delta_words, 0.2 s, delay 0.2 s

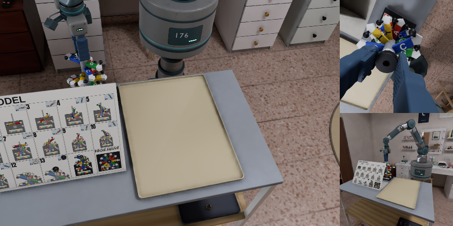R -223 705 750, 0 100 0, -41 0 91, 29. Base. Camera 962, 6 80 59, 100 -8 0

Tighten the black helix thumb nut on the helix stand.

R right 3 away 1 cw 12 close 5 B500500500
